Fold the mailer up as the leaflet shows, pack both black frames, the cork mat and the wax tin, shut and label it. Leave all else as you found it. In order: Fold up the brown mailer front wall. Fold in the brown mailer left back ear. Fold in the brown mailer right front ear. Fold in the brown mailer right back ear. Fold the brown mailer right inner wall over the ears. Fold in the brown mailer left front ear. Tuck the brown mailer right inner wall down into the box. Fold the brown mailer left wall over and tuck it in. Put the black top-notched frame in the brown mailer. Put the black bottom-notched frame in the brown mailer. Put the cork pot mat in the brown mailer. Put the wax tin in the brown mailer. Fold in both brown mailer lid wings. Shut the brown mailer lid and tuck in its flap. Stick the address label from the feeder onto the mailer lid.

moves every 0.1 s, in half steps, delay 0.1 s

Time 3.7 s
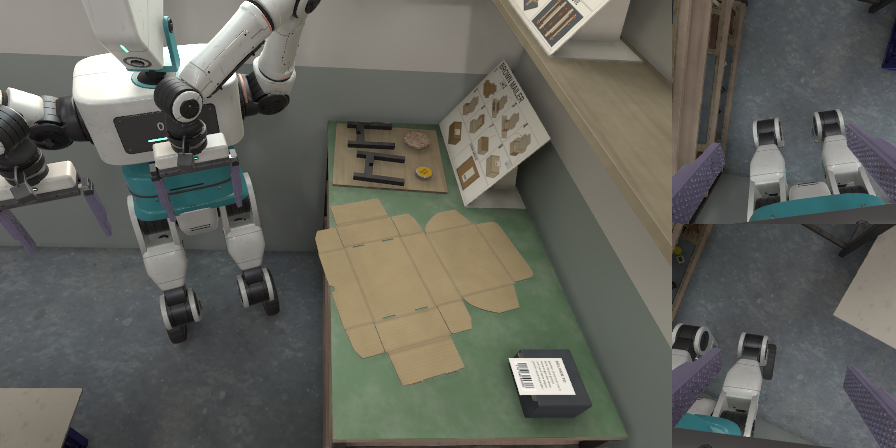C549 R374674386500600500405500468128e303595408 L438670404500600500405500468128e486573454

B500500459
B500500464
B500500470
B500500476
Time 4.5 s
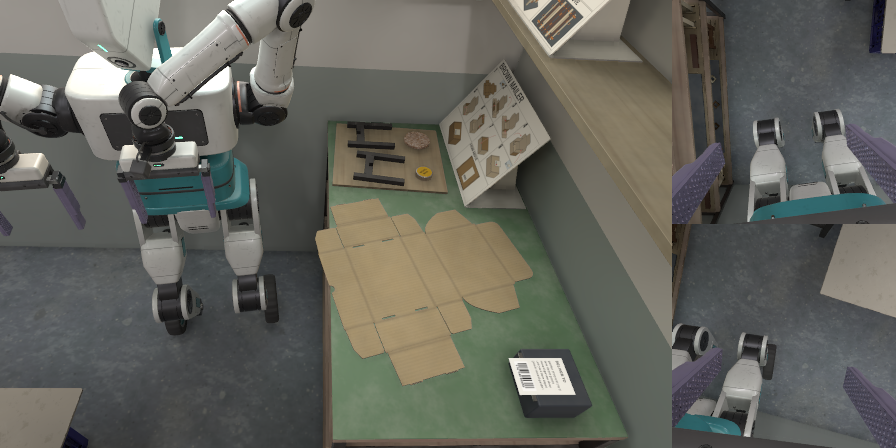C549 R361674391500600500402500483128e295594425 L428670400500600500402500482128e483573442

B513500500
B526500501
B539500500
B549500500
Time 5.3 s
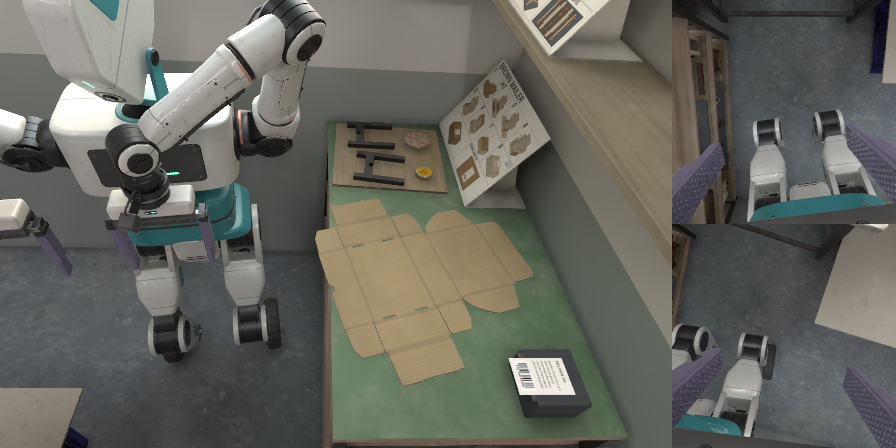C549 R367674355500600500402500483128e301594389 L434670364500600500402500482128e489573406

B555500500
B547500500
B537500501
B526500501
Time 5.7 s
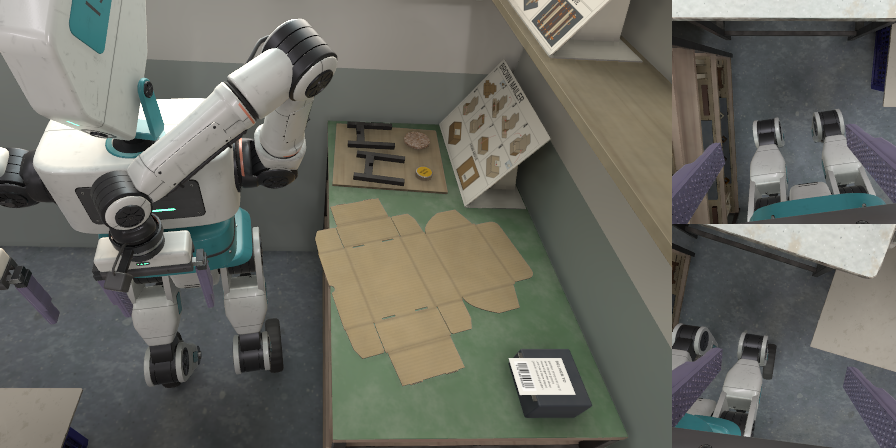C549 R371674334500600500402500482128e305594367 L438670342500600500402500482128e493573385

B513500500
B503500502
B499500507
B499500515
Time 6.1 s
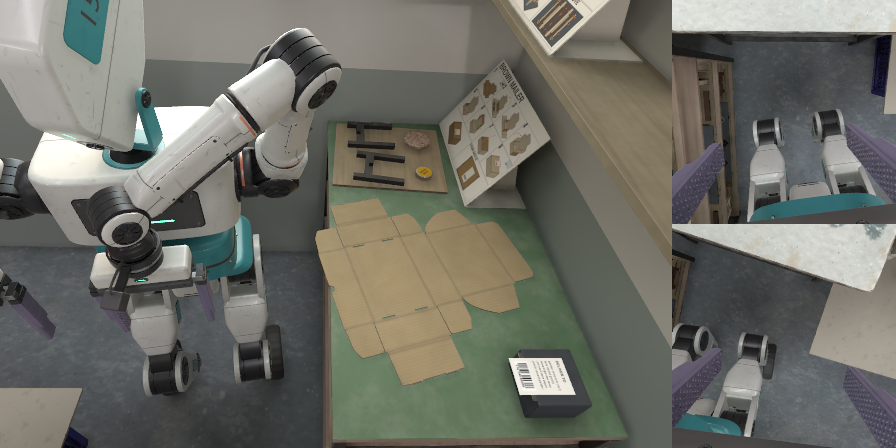C549 R372674331500600500402500481128e306594363 L439670340500600500402500481128e494573382

R502500499 B500500523
B500500531
B501500538
B501500545
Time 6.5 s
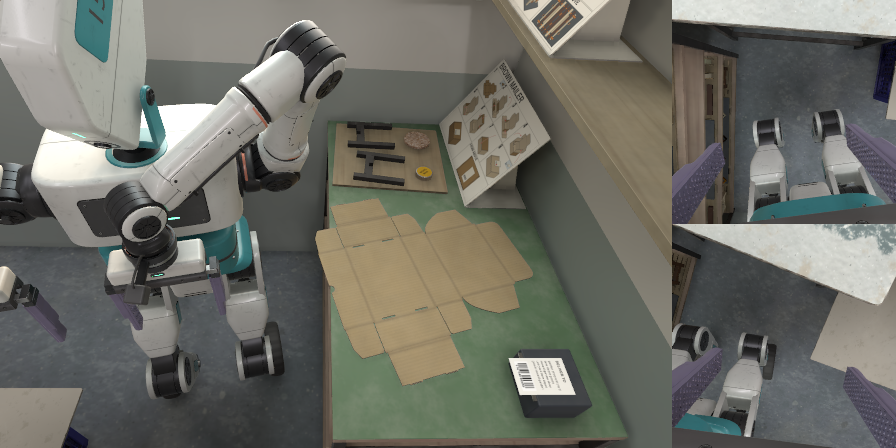C549 R380674327500600500404500473128e311594353 L446670342500600500404500472128e496573390

R502500499 L502500499 B500500551
B500500557
B500500562
B500500567
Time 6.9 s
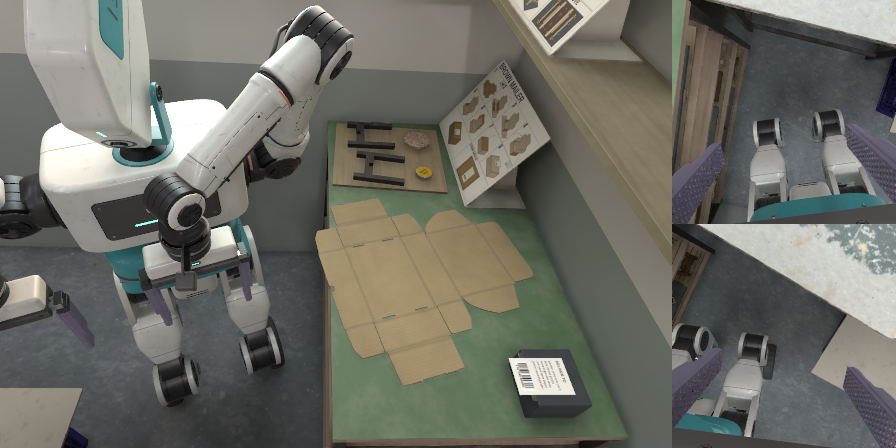C549 R396674322500600500410500457128e323594336 L458670348500600500410500456128e499573404

B500500571
L501500502 B500500574
B500500577
R502500499 B500500580
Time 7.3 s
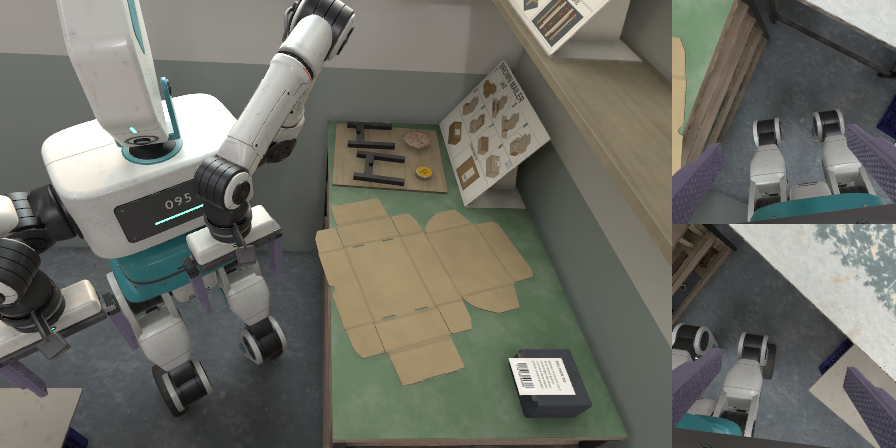C549 R417674320500600500422500437128e342594317 L471670359500600500422500437128e499573423

B500500582
B500500582
B500500582
B500500581
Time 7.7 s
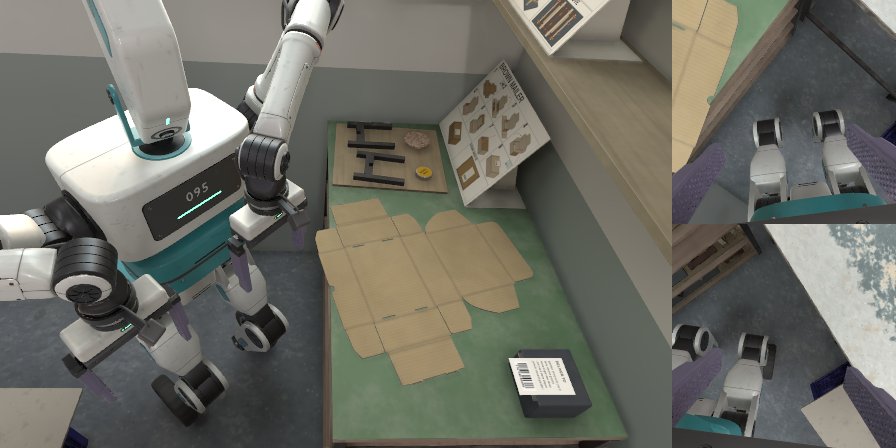C549 R440674323500600500440500420128e369594301 L483670375500600500440500420128e494573443

B500500580
B500500578
B500500575
B500500571
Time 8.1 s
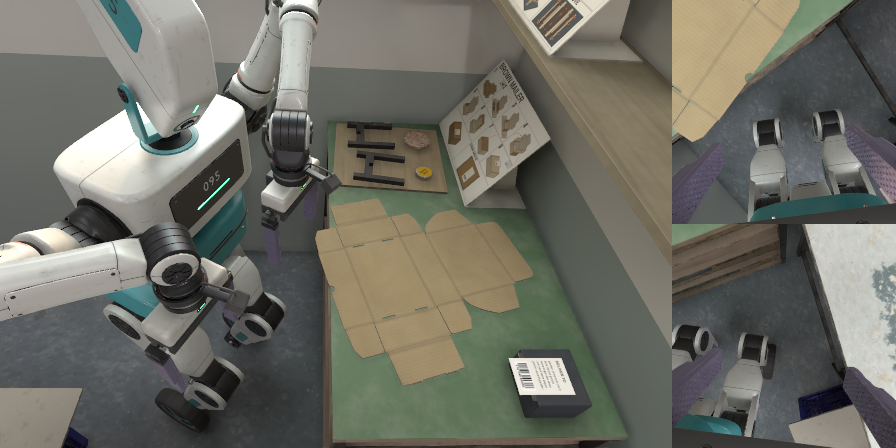C549 R461674331500600500461500408128e397594293 L490670392500600500461500408128e485573461

B500500567
B500500563
B500500557
B500500551
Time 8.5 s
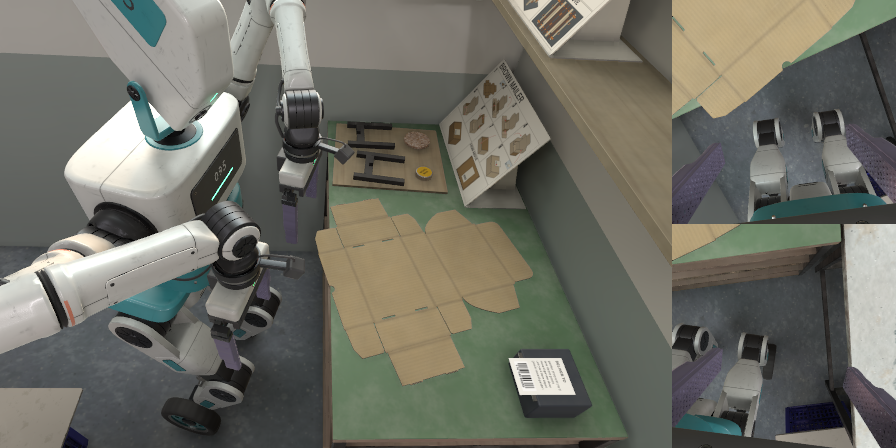C549 R476674341500600500480500402128e421594291 L493670406500600500480500402128e474573473

R497500499 L499500498 B500500545
B500500538
B500500531
B500500524
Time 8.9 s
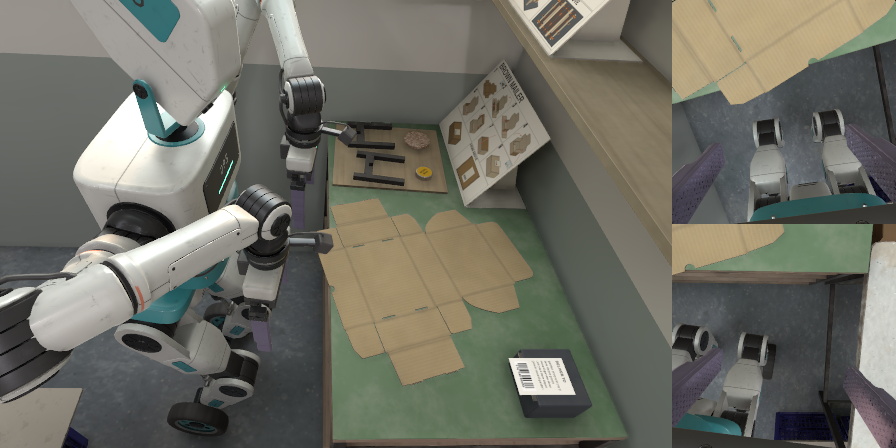C549 R484674348500600500492500400128e435594293 L493670415500600500492500400128e466573479

B500500516
R499500498 B500500508
hold
hold
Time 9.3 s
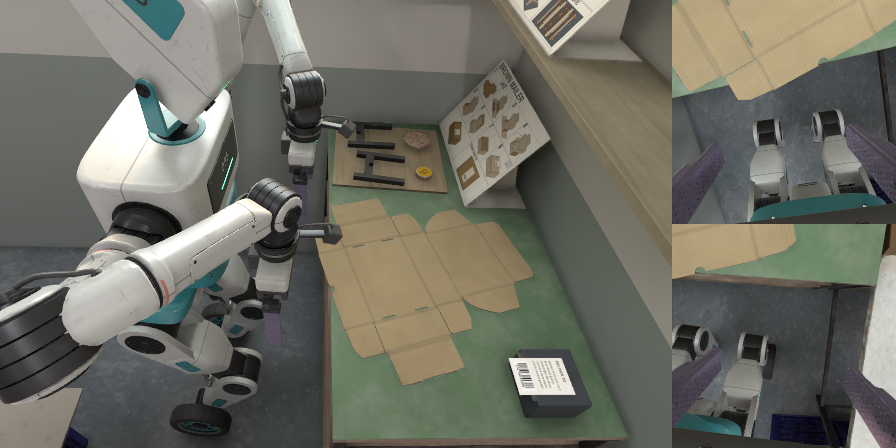C549 R486674350500600500495500400128e439594293 L493670418500600500495500400128e464573481

hold
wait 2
L501500495498500501500
L503500489494498501500e514508508
L505502481490496504500e524514513
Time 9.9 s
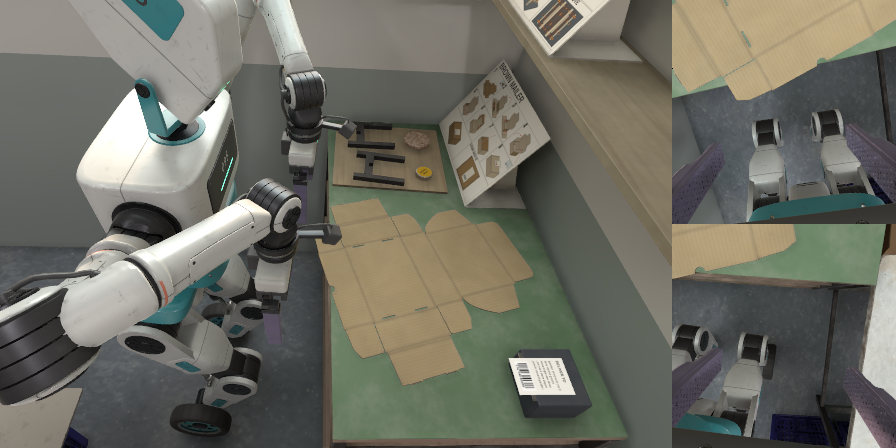C549 R486674350500600500495500400128e439594293 L493670416500600498496498400128e466574481

L509502473487494506500e534520514
L514500466485490507500e542526519
L515498460481488507500e548534525
L520498455477484509500e554542530
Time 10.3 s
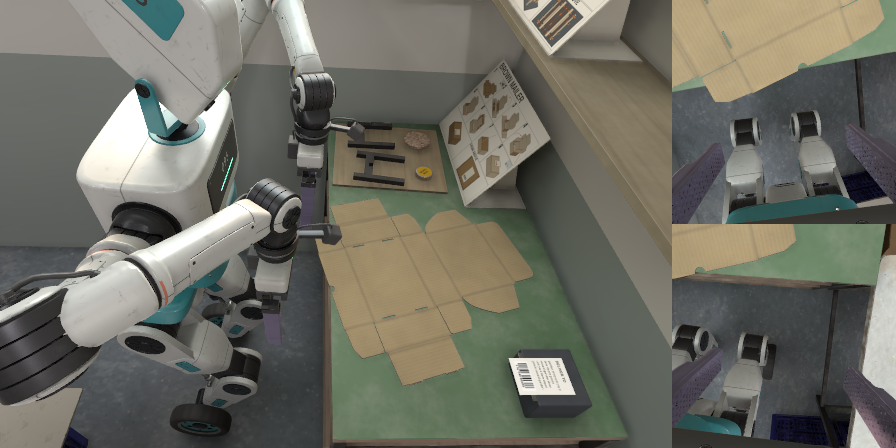C549 R486674350500600500495500400128e439594293 L496670409495599486503487401128e475580485

L526496454473480514500e558552533
L533494454472476515500e558560537
L544494457470472516500e557568540
L552494462469468519500e554578542
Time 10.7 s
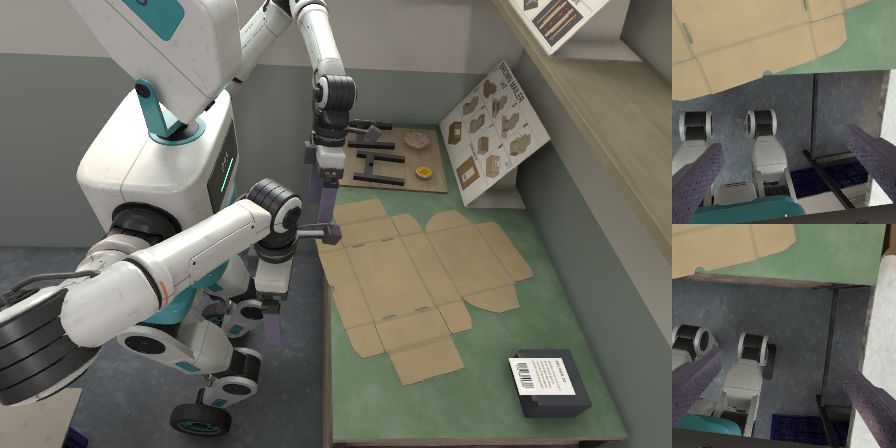C549 R486674350500600500495500400128e439594293 L503669399489593465523468408128e487592493

L561498470470464520500e549586543
L571502478471458522500e541590545
L581506490471454525500e534594547
L589514504473452526500e525596545
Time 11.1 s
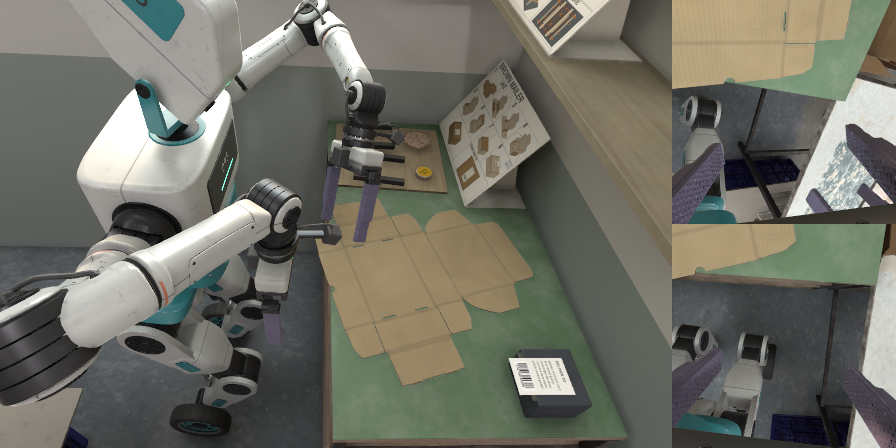C549 R486674350500600500495500400128e439594293 L518669394489580442555457429128e497612503

L595526517476452526500e515596544
L596536530477450528500e505594544
L594546543482448528500e497592542
L588556556484450528500e489582540
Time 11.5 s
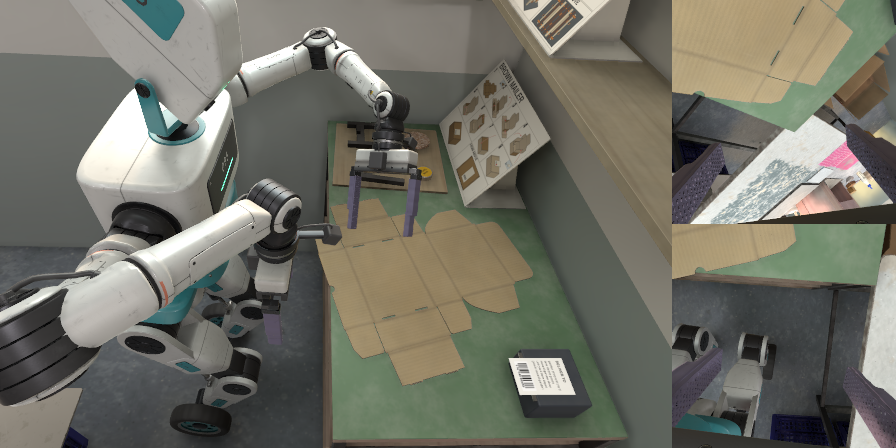C549 R486674350500600500495500400128e439594293 L539677401498568427585463463128e498633512

L582564565488452526500e482576539
L574568572491454524500e477568535
L564568574493456523500e475562532
L554566573495460522500e476550526
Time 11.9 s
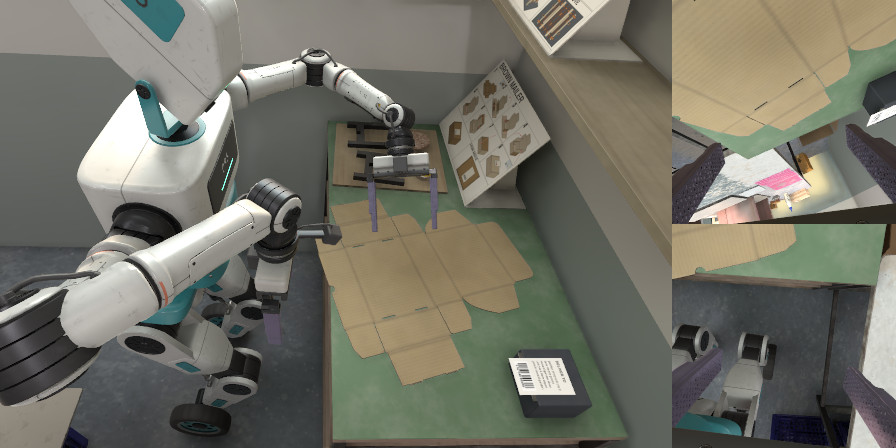C549 R486674350500600500495500400128e439595293 L556691416512563423598480498128e494649520

L543564570497466518500e475536525
L533558562499472514500e476530522
L524546551500478512500e480524517
L515534540501484509500e486520511
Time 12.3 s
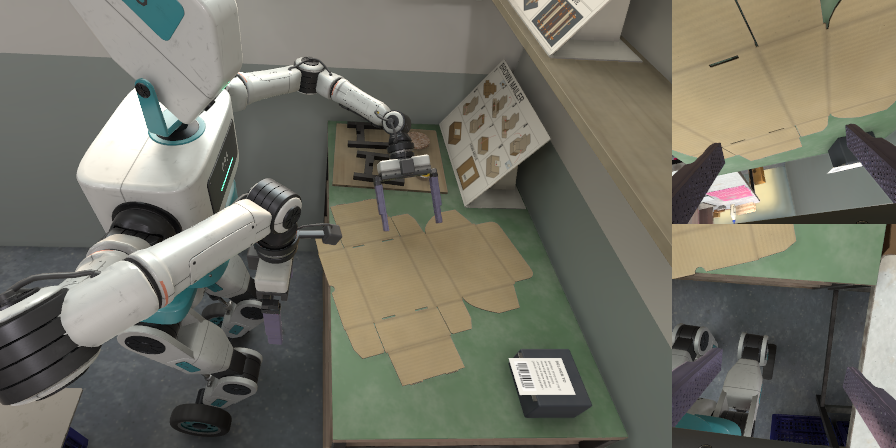C549 R486674350500600500495500400128e439595293 L563704430521564426598492520128e489656524

L508522525499488505500
L505510511499494503500
hold
hold
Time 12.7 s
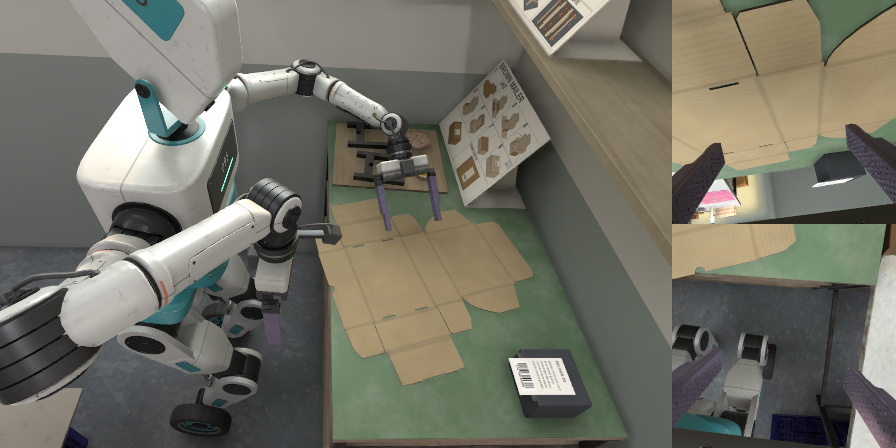C549 R486674350500600500495500400128e439594293 L565707433523564427596495526128e487657525

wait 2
R501500497500502500500
R503498493502506499500
R506498487502512496500
R506498480504518495500
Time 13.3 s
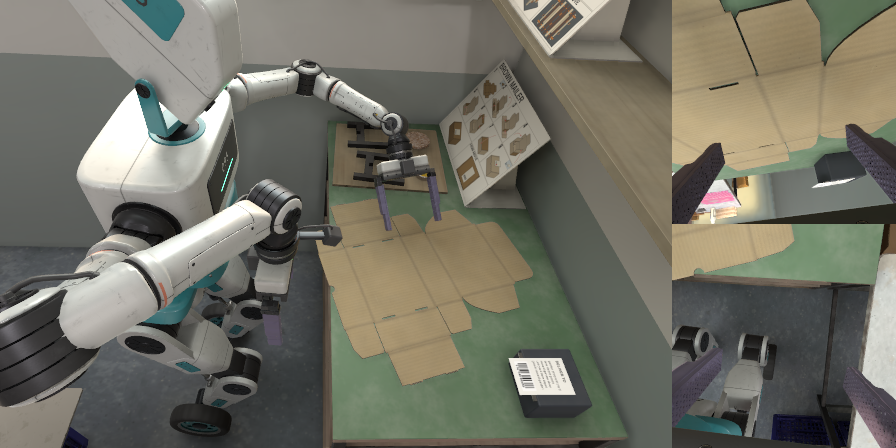C549 R486674349501600501492501400128e437596292 L565707433523564427597495526128e488657525

R508498474504524495500
R512498469506530494500e469522479
R512498467509534492500e465532477
R511500465512538493500e462542472
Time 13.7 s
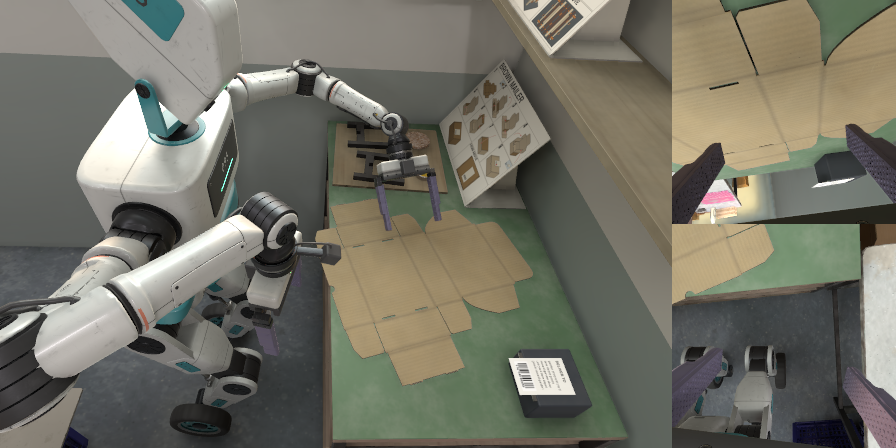C549 R489673343506600505472506404128e430602286 L565707433523564427597495526128e488657525

R510506466513540494500
R512510469516542495500
R512516474518544496500e472570470
R515520482520544497500e482574474
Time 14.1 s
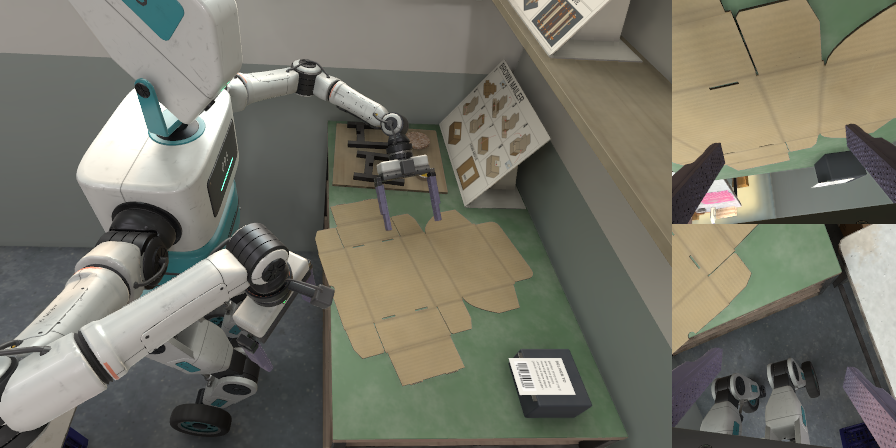C549 R491675336513598514444519419128e423616279 L565707433523564427597495526128e488657525

R515524493522540501500e493580476
R516528504523538503500e502586480
R521530515524536504500e517588485
R523532530522530505500e534590491
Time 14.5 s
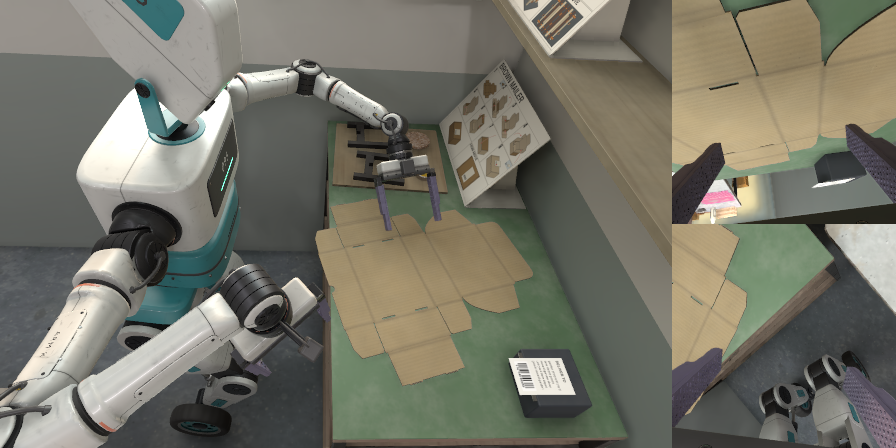C549 R495680336518595526423530444128e424635275 L565707433523564427597495526128e488657525

R525530545520526506500e549588496
R527528559520522509500e561580505
R528522569515518509500e575568511
R528518577511514510500e587556520
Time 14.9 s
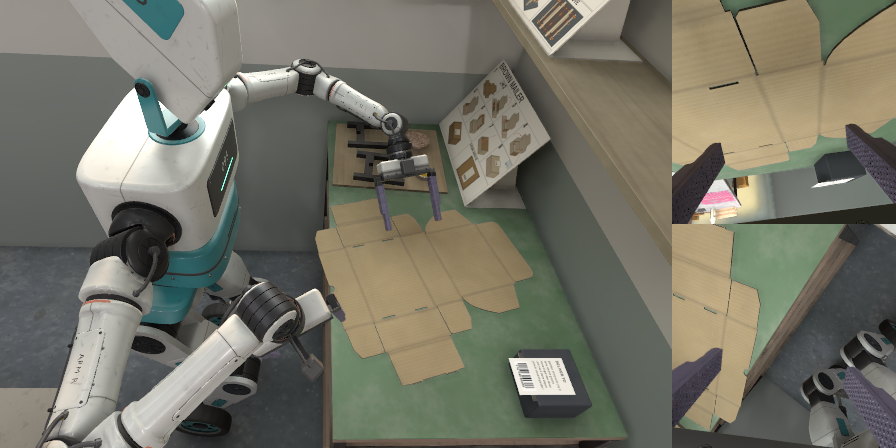C549 R500687347519591538412532465128e437653276 L565707433523564427596495526128e488657525

R524514581507510507500e592540528
R521510584501506506500e595526533
R515506582498504504500e593510537
R513504579494504501500e592496543
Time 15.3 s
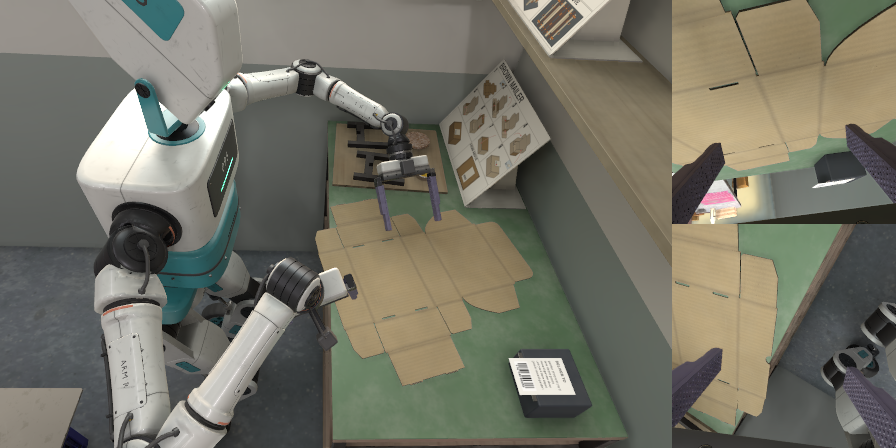C549 R506690365516591539408528472128e459659283 L565707433523564427597495526128e488657525

R512504573490504499500e586486546
R509502565488504496500e580474547
R507502557487504494500e571468548
R505502546484504493500e563464546
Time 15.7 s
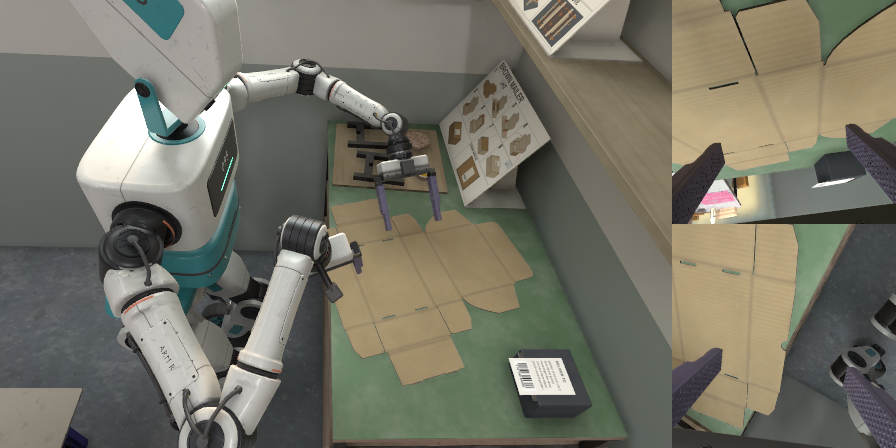C549 R508691380518593531408527473128e477654294 L565707433523564427597495526128e488658525

R507500538485504491500e554458549
R507502531485504491500e544460541
R506502525487502489500e536458539
R506502517488502491500e528466534
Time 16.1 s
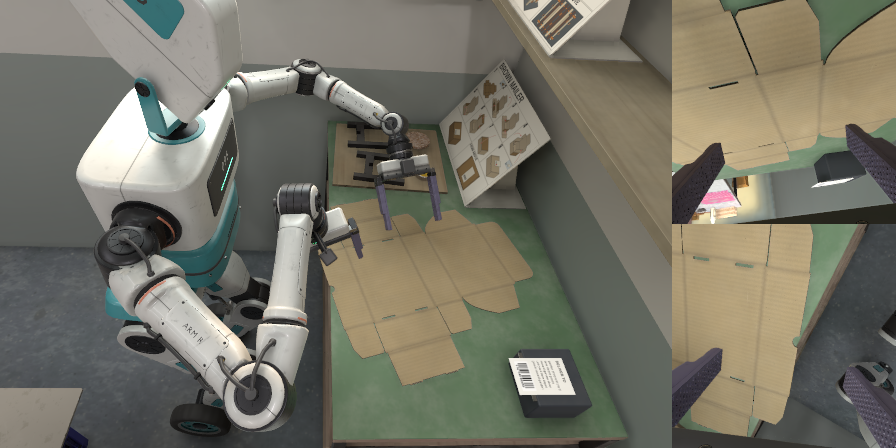C549 R509691388525595519409530472128e487645304 L565707433523564427597495526128e488657525

R506498513490504492500e521470527
R505500509493504493500e514476519
R503500505494502494500e510484517
hold
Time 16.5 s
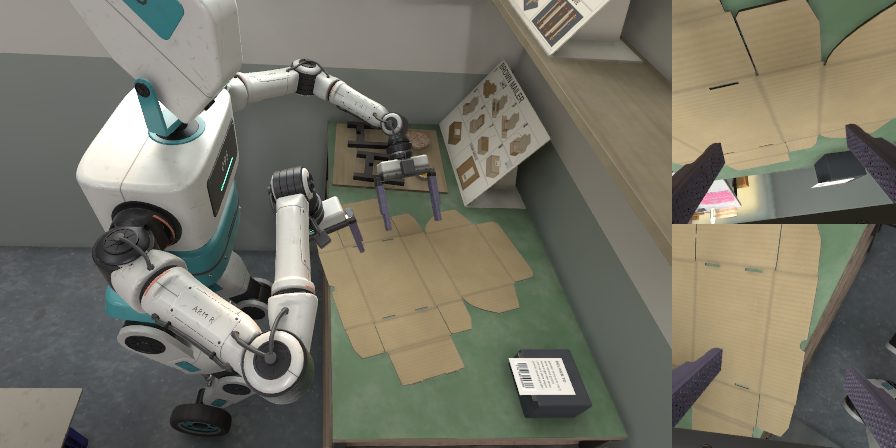C549 R510691391532594511410533472128e491640309 L565707433523564427597495526128e488657525

R501500502499500498500
hold
hold
hold
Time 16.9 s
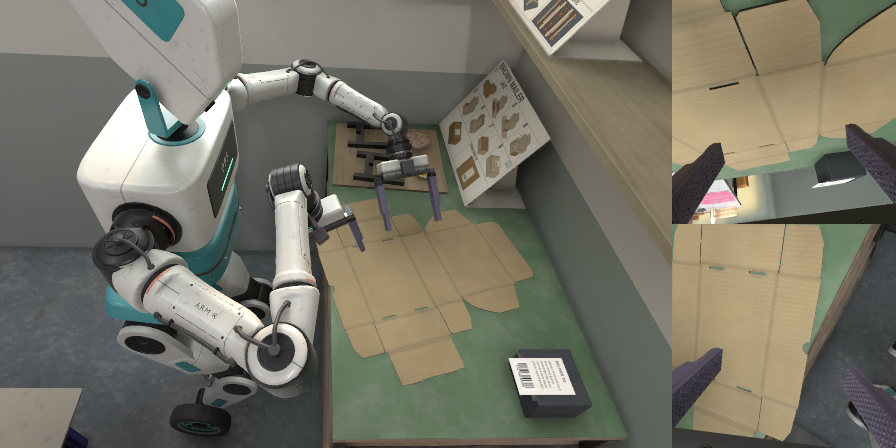C549 R511691391533594510410534472128e492639310 L565707433523564427597495526128e488657525

R497512514500500500460 L500510500
R494528529500500500460 L500518500
R494546548500498500460 L503528501
R492560564 L503534501
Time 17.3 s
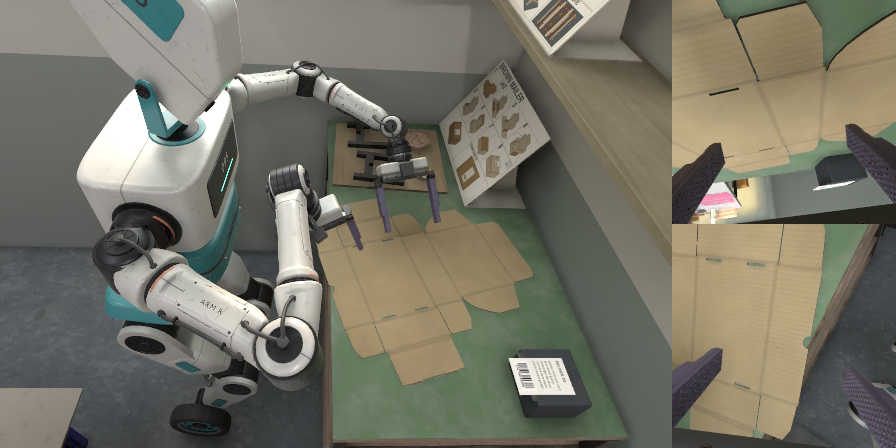C549 R510697397533594510410534472124e495642316 L565710433523564427597495526128e488659525

R490566572500500500460 L503540501
R491568573500500500477 L503542501
R494562560 L503534501
R500554542 L503528501
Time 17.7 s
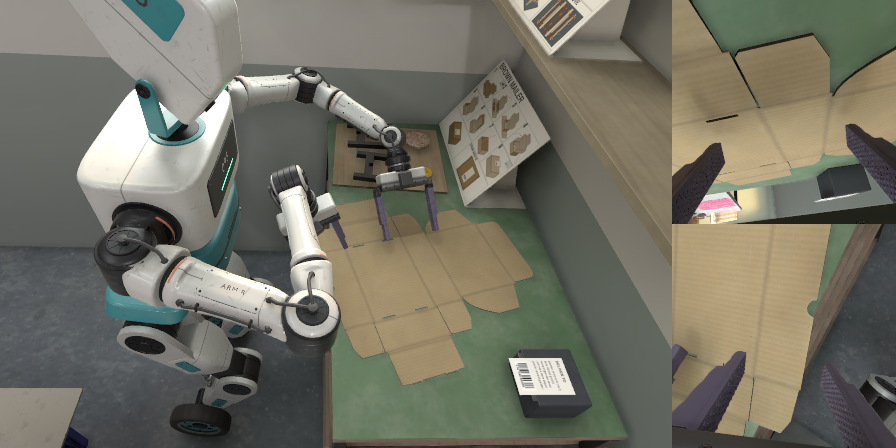C549 R508711412532594509410534471080e501650332 L566719434523564427597495526128e488663523

R506548529 L500526500
R510548520 L500524500
R514548512 L502520499
R517548508 L498524501
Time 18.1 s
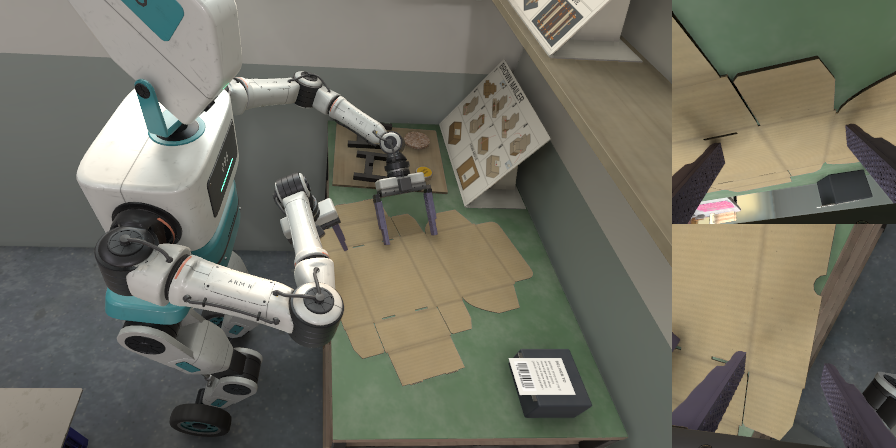C549 R510722417533594510410534471080e501656336 L566722433523563426596495526128e488665522

R518544506 L498526504
R518532506
R516502504
R515472505
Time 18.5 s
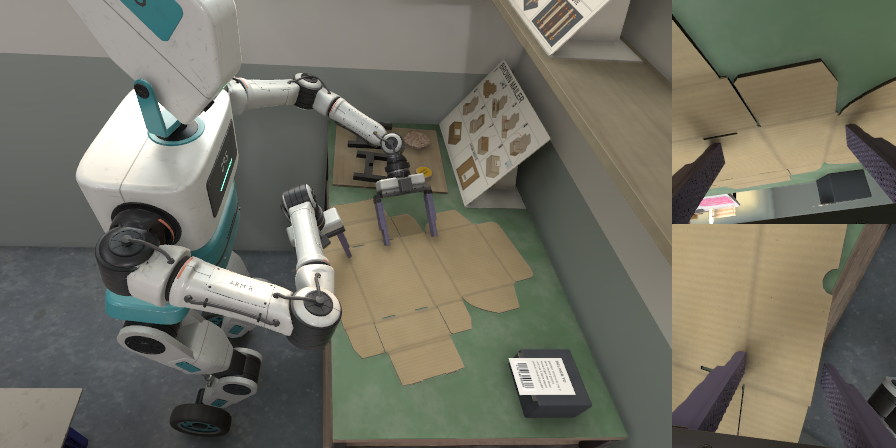C549 R513728418533594510411534471080e501659337 L566722433522562425596497526128e488666522

R518456506
R518450506
R529446508502500499500
R540450511502500499486
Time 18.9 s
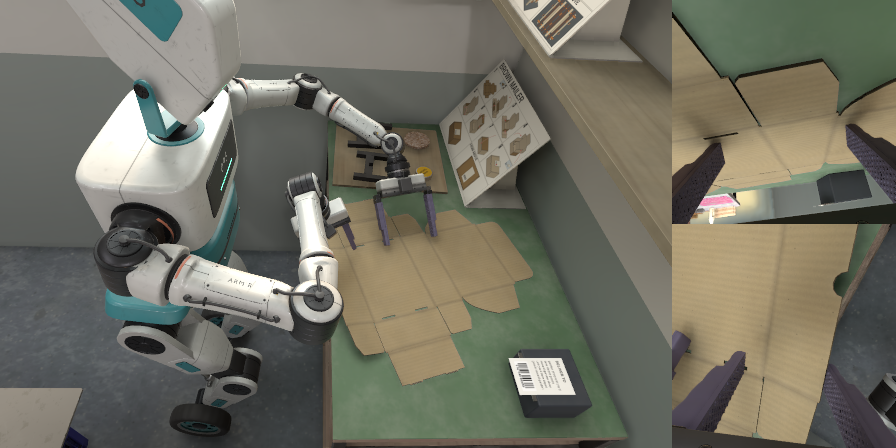C549 R516718419531594510410533471081e502653337 L566722433522562425596497526128e488666522

R549456515
R557464517502500496462
R556478515
R554490512501500497481
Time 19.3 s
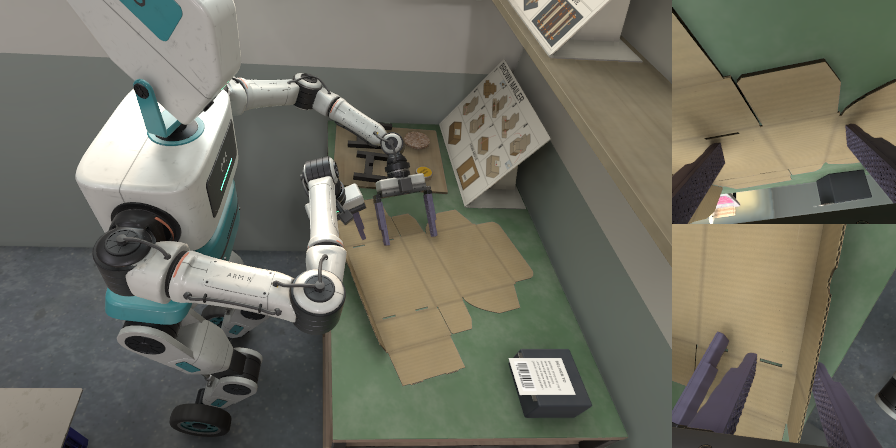C549 R525710422531594511410533471044e503649340 L566722433522562425596498526128e488666522

R553506498
R552518485
R546528479
R537530480500502500493
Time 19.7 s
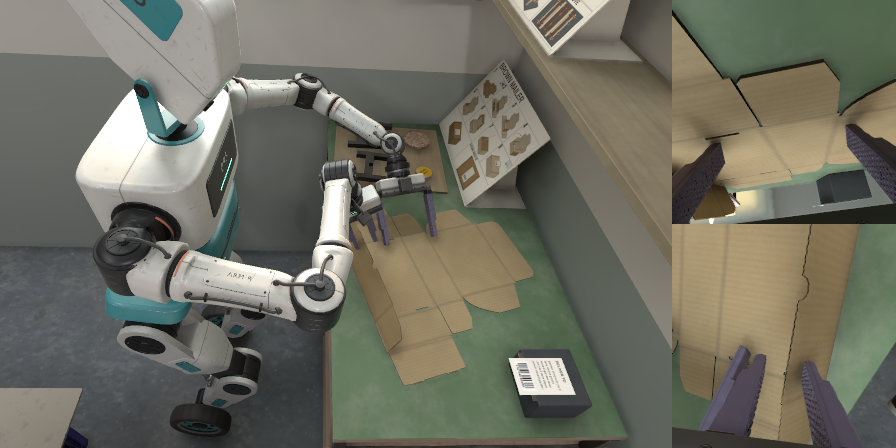C549 R535713421532594511410534471038e502650339 L566722433522562425596497526128e488666522

R513516483496500509500
R488500484491500520491
R475494485490500525500
R467490488489500528492
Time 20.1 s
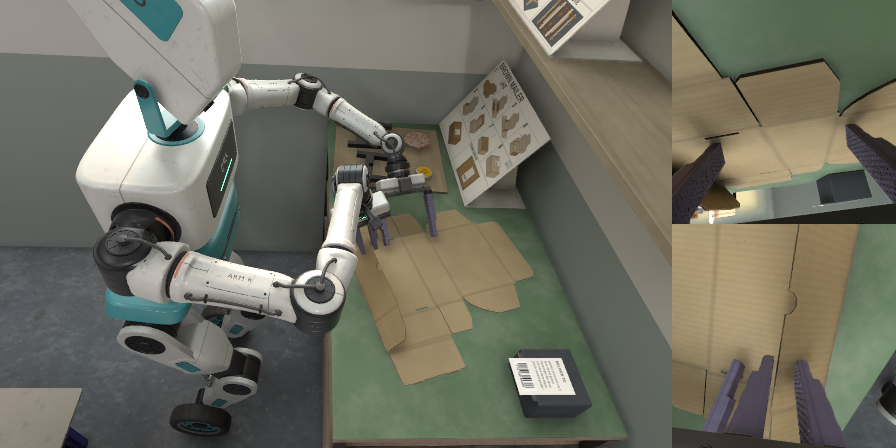C549 R533714418519598507407521470023e503650340 L566722433522562425596498526128e488666522

R465500489491500527500
R465514489493500523500
R470522490494500518500
R476522491496500512500
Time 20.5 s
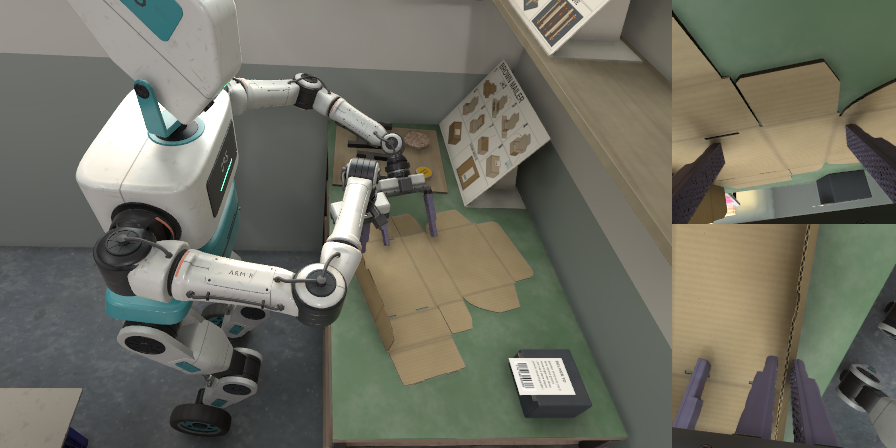C549 R526715415503600501405503470015e503651343 L566722433522562425596498526128e488666522

R485516495
hold
hold
R503500501500500500485
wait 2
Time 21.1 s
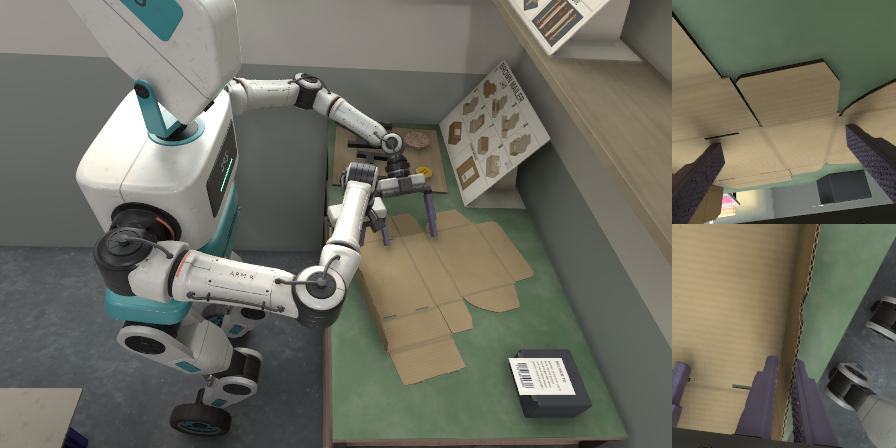C549 R523717415500600500405500470015e503652342 L566722433522562425596498526128e488666522

hold
hold
hold
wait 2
L498504504
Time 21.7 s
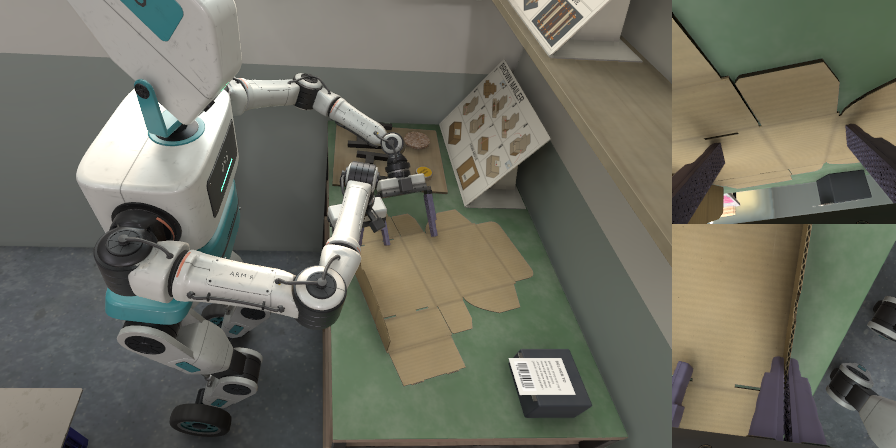C549 R524717415501600500405501470003e503652342 L566722433522562425596498526128e488666522

R498500501499500503500 L500484504
R501496502502504503500 L504452502
R503492505507510503500 L503426505502500499500
R508490509508516502500 L503428517500498507500
